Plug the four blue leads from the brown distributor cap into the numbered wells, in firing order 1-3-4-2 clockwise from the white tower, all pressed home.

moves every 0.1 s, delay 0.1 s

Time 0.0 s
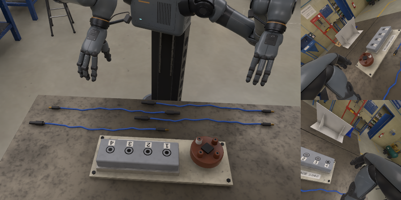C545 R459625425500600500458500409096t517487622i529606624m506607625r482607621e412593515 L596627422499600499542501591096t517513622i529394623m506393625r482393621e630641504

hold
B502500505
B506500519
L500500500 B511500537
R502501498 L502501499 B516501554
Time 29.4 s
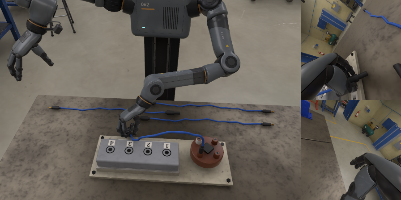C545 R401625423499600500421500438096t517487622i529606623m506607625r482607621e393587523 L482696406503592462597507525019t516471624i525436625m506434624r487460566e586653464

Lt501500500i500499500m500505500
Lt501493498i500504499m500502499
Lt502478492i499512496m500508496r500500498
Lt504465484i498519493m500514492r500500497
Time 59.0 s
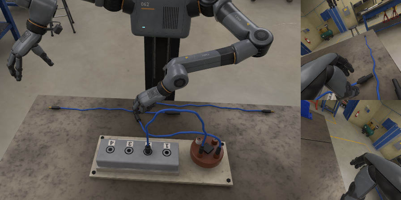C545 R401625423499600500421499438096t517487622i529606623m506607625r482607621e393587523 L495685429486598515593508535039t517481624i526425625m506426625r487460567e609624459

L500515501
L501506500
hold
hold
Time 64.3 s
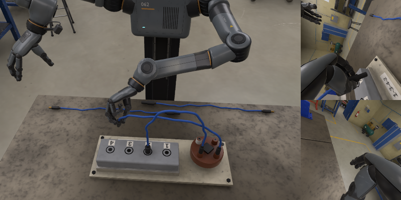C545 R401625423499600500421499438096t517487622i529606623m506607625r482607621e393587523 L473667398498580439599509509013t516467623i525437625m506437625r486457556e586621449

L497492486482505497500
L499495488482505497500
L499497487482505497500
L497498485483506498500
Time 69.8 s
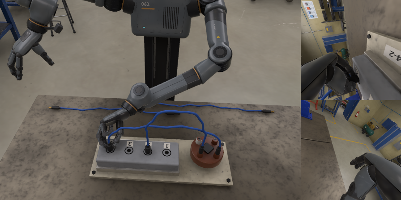C545 R401625423499600500421499438096t517487622i529606623m506607625r482607621e393587523 L466680380494550414600499493013t514468623i525439624m506438624r486457556e573637452

L502500499
L502497500
L502496500
hold
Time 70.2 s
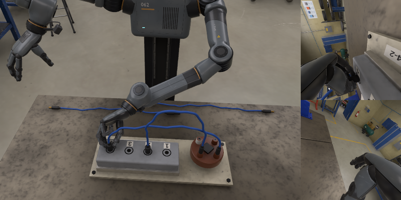C545 R401625422499600500421500438096t517487622i529606623m506607625r482607621e393587523 L466679380494552415600499492013t515468623i525438624m506438625r486457556e573635452

hold
L501499501t504471488i499515495m500514494
L500500501t501490497i500505498m500505498
Lt500501500i500499500m500499500
L501499504t500501500i500499500m500499500
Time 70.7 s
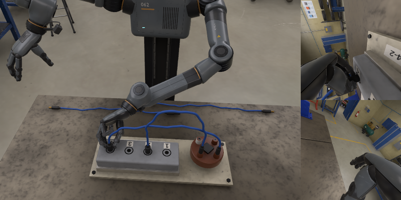C545 R401625422499600500421500438096t517487622i529606623m506607625r482607621e393587523 L466679380494552415600498492014t516468624i525438625m506437625r486457556e573635452

L502495518t500501500i500498500m500499500
L503488534t500502500i500498500m500499500e517493499
L504480543502502499500t500507500i501494500m500495499r500501502
L504474542505505497500t501511500i501489500m500490500r500502505
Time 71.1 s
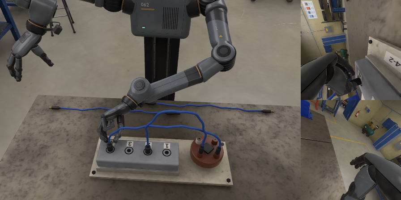C545 R401625422499600500421500438096t517487622i529606623m506607625r482607621e393587523 L467677387494552415600498492018t516470624i525436624m506435625r486457556e577634451

L504476532508508495500t501510500i501491500r500503506
L503481522511511493500t501506500i500495500r500502507
L502485515512512491500r500501505
L504488513512513490500r500500504
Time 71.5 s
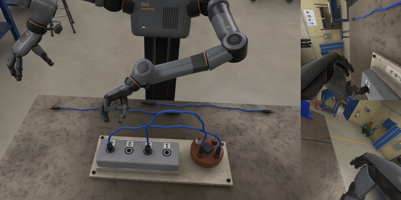C545 R401625423499600500421500438096t517487622i529606623m506607625r482607621e393587523 L468667402488561421598493481038t517480624i526426625m506426625r487460562e583619448

L508490514511512490500
L512492515510512489500
L519497516511512489500r500500501
L526501515511512490500
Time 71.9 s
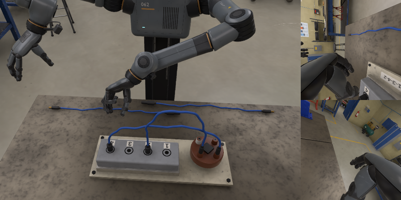C545 R401625423499600500421500438096t517487622i529606623m506607625r482607621e393587523 L471664409485574434590483461039t517481624i526426625m506426625r487460566e582595448

L529506514511512492500
L530509513512512493500
L530512513512513492500
L529513512512514491500
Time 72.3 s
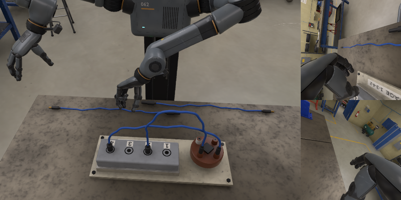C545 R401625423499600500421500438096t517487622i529606623m506607625r482607621e393587523 L482666416484585449579480443039t517481624i526426625m506426625r487460567e584584451

L527513511511514491500
L526513511510513490500
L526513511510513489500e499509498
L525513511509513489500e497507498
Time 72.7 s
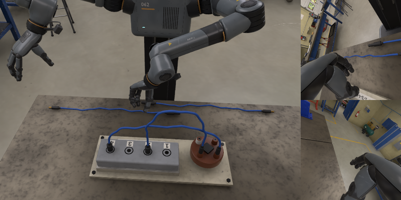C545 R401625422499600500421500438096t517487622i529606623m506607625r482607621e393587523 L495672421488593466563481425039t517481624i526426625m506426625r487460567e590592450

L523512510509513490500e494508497
L521509510510514490500e492507497
L519506509510514490500
L517504508510513491500
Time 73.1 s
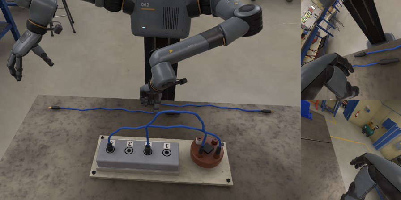C545 R401625423499600500421500438096t517487622i529606623m506607625r482607621e393587523 L505677426496598480544484412039t517481624i526426625m506426625r487460567e588595449

L515503507510513491500
L514501506510513491500
L513501506510514491500
L513502506509514490500
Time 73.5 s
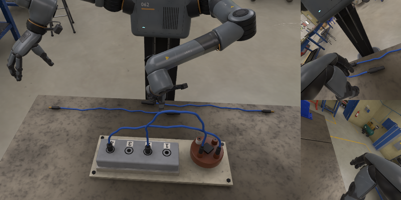C545 R401625423499600500421499438096t517487622i529606623m506607625r482607621e393587523 L512678430507600494524493403039t517481624i526426625m506426625r487460567e583598448

L514504507508514490500
L515507508507513489500e482504498
L517516508505512490500
L516524507504510491500
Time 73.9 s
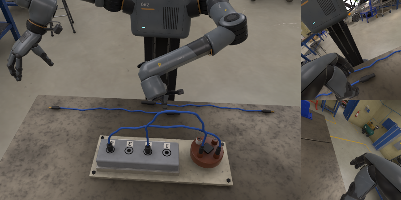C545 R401625423499600500421500438096t517487622i529606623m506607625r482607621e393587523 L519680433521598504503503400039t517481624i526426625m506426625r487460567e576601447

L511528505502506495500
L504526502
L501516501
L500505501500500500500
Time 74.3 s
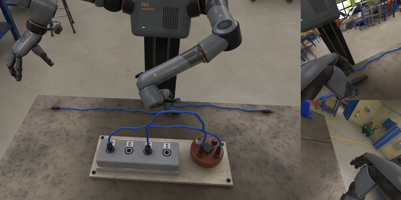C545 R401625422499600500421500438096t517487622i529606623m506607625r482607621e393587523 L524691435529595505493507400039t517481624i526426625m506426625r487460567e572608446

hold
hold
L500504506500501498500e497499500
L501509511500501496500e494500500
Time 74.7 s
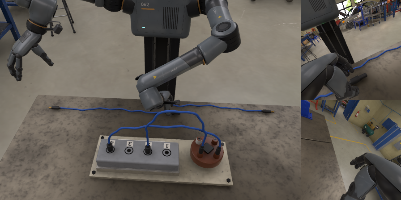C545 R401625423499600500421500438096t517487622i529606623m506607625r482607621e393587523 L524692436530595505493507400039t517481624i526426625m506426625r487460567e572609446

L501512511499501495500
L500513508499501495500
L500512504500501497500
L500511501
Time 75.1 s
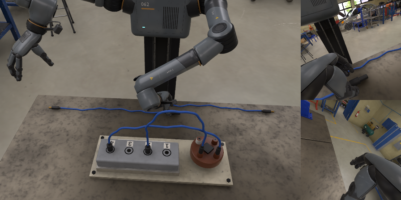C545 R401625423499600500421500438096t517487622i529606623m506607625r482607621e393587523 L524697440536593503492507401039t517481624i526426625m506426625r487460567e569610446

L500509500
L501507500
hold
hold
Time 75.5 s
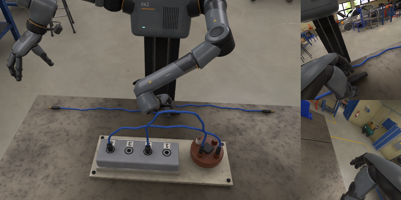C545 R401625423499600500421500438096t517487622i529606623m506607625r482607621e393587523 L525701440537593504492507401039t517481624i526426625m506426625r487460567e567613447

hold
L500501500t500495500i500505500m500506500
hold
Lt500495500m500506500
Lt500496500i500505500m500506500
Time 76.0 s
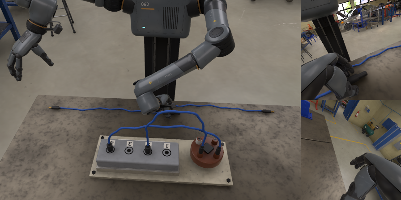C545 R401625423499600500421500438096t517487622i529606623m506607625r482607621e393587523 L525702440537593504492507401032t517478624i526429625m506430625r487460567e567613447

Lt500496500i500504500m500506500
Lt500496500i500505500m500506499
L500500500t500496500i500505500m500506499
Lt500496500i500505500m500506500
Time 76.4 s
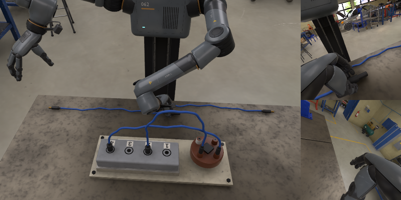C545 R401625423499600500421500438096t517487622i529606623m506607625r482607621e393587523 L525701440537593504492507401022t517473624i525434625m506436625r487460567e567613447

Lt500498500i500505500m500501500
Lt500500499i500505500m500499500
Lt500498500i500501500m500502499
Lt501483496i500506498m500510497r500500499
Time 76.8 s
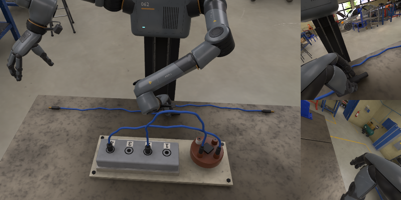C545 R401625423499600500421500438096t517487622i529606623m506607625r482607621e393587523 L525701440537593503492507401017t517472624i525439625m506438625r487460567e567613447

Lt503469489i499513495m500516493r500500497
Lt505460481i498519492m500520490
Lm500520489r500500497
Li498520492m500521489r500500497
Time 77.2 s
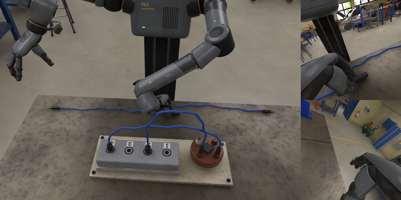C545 R401625423499600500421500438096t517487622i529606623m506607625r482607621e393587523 L525701440537593503492507401013t517469623i525440625m506439625r487460564e567613447

Lt504465484i499518493m500520490r500500497
Lt503471488i499515494m500518492r500500497
L500499500t504466485i499518493m500520490r500500497
L500491500t505463482i498520491m500522488
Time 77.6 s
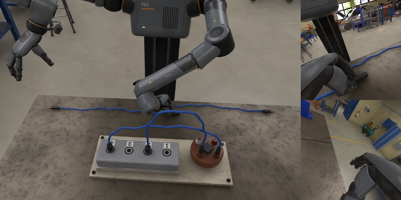C545 R401625423499600500421500438096t517487622i529606623m506607625r482607621e393587523 L525701440537593503492507401012t517469623i525440625m506439625r487460561e567613447

L500481500t505465484i499518492m500521489r500499497
L501472499500498503500t504472488i499514494m500517491e512479498
L501467499500495506500t503473490m500517492
L502468496501491509500t504471488m500518491r500499499
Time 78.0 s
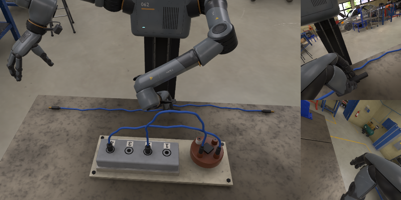C545 R401625423499600500421500438096t517487622i529606623m506607625r482607621e393588523 L524694440535594504493507400012t517469623i525440624m506439626r487459558e570608446

L503473493501489513500t504467486i499516494m500519490
L504479490500488514500t505463483i499518493m500521489r500499499
L504482488499488514500t504470487i499515494m500518491r500499499
L503485487499488514500t503472489i499513495m500517492e529491508
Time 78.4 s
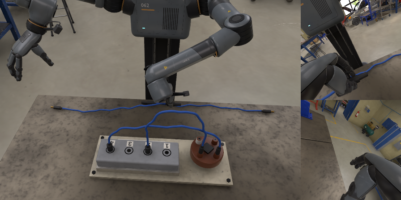C545 R401625423499600500421500438096t517487622i529606623m506607625r482607621e393588523 L525682437517598507506506400012t517469623i525441625m506439625r487458557e583602448

L503486485498488514500
L503488484498488514500
L504491483497488514500
L504492482496487514500
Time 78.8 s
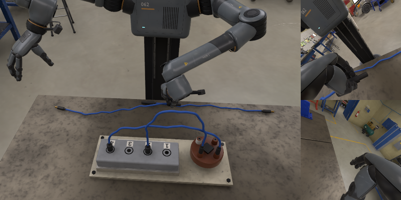C545 R401625423499600500421500438096t517487622i529606623m506607625r482607621e393587523 L525676431495600506522507403013t517469624i525441625m506439626r486457556e595599451

L504493482495488514500
L503493482494488514500
L503494482494488513500
L503494482494488513500e519499512
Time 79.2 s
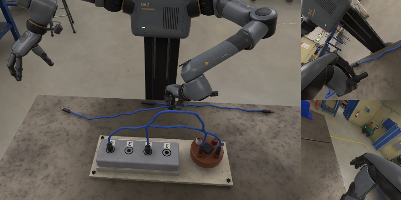C545 R401625423499600500421500438096t517487622i529606623m506607625r482607621e393587523 L526673423474597496539507408013t517469624i525441625m506439626r486457556e606600456

L503494482493488513500t504470488i499514494m500518490
L503494483492488512500t504469487i499515494m500519490
L503494484491488512500t504467485i499516493m500520489
L503494483491488511500t505465484i499517493
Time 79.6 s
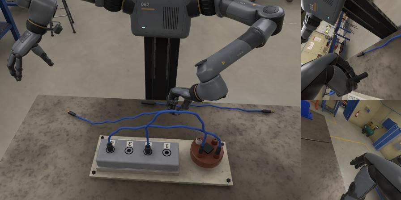C545 R401625422499600500421500438096t517487622i529606623m506607625r482607621e393587523 L527670414459589481553506416012t517469624i525441624m506440625r486457556e614600461

L503495483491488511500t505464483m500521488
L502494483490488511500
L501495483489488510500t505462482i499518492m500522488
L501495483489488510500e513510512
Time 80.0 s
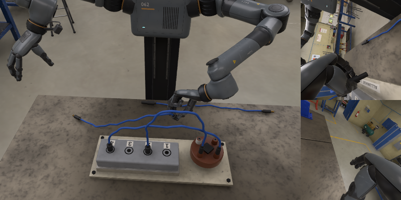C545 R401625423499600500421500438096t517487622i529606623m506607625r482607621e393587523 L527667406451578461567505426012t517469623i525441624m506440625r486457556e621602467

L502495483489488510500
L501495483488488509500e511511512
L501495482488488508500e509512510
L499496483488488508500
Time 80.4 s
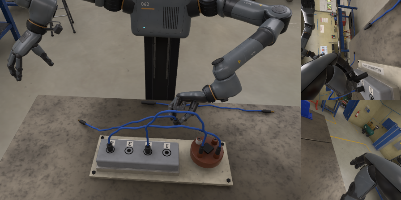C545 R401625423499600500421500438096t517487622i529606623m506607625r482607621e393587523 L528665397450562440579504438012t516469623i525441624m506440625r486457556e626606472

L498496482487488507500
L496498478486488506500
L493500474487489506500
L488504473492492504500
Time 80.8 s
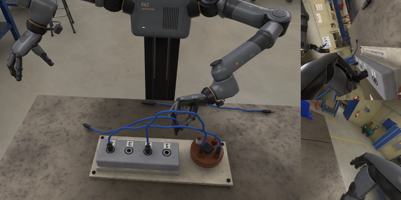C545 R401625423499600500421500438096t517487622i529606623m506607625r482607621e393587523 L527662388457544422588502453012t516469623i525441624m506439625r486457556e627610473

L484508474496496502500
L483509479
L486509486
L492505494
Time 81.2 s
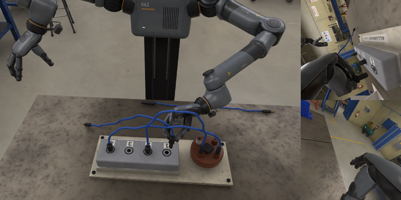C545 R401625422499600500421500438096t517487622i529606623m506607625r482607621e393587523 L522665377461536415591502459012t516469623i525441624m506439625r486457556e621617467

Lt506465484i499516493m500521488
L500500500t505472488i499512495m500518490
Lt505473490i499512496m500518491
Lt504472489m500517491
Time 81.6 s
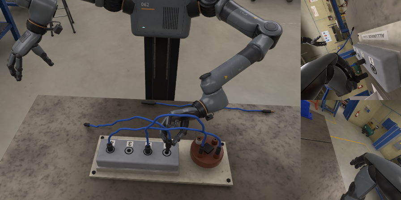C545 R401625423499600500421499438096t517487622i529606623m506607625r482607621e393587523 L520666375461536415591502459012t517469624i525441624m506440625r486457556e619618465

hold
hold
hold
L500504504500500499500
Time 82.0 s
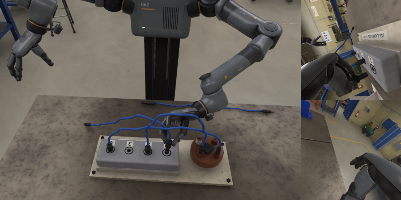C545 R401625422499600500421500438096t517487622i529606623m506607625r482607621e393587523 L520666375461536415591502459012t518469624i525441625m506440625r486457556e619618465

L499508507500500498500
L499509506500500498500
L499509503
L499506501500500499500
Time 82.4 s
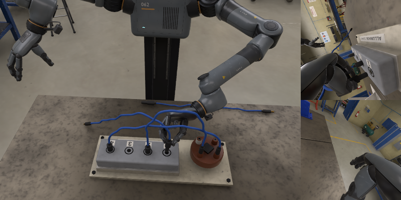C545 R401625423499600500421500438096t517487622i529606623m506607625r482607621e393587523 L520669377462537415591500459012t518469624i525441625m506440625r486457556e619617465

hold
hold
hold
hold
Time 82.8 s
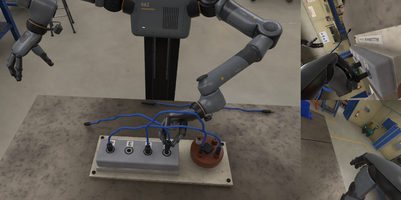C545 R401625422499600500421500438096t517487622i529606623m506607625r482607621e393587523 L519671377462537415591499459012t518469624i525441625m506440625r486457556e618618465

hold
hold
hold
Lt502472489i499513495
